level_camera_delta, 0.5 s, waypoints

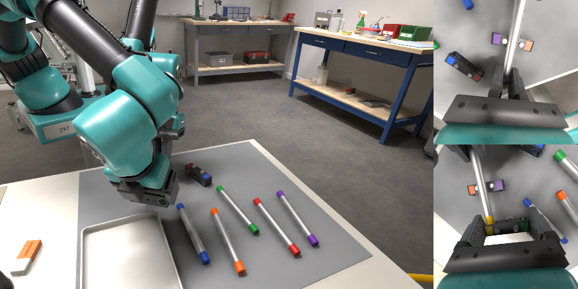R -115 331 401, 9 89 44, 98 0 -20, 80. L -119 332 530, -4 98 -20, -98 0 20, 14. Camera 398, 2 49 87, 100 -4 0

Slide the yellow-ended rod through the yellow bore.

R500500501500500500490 L496501481500500500486
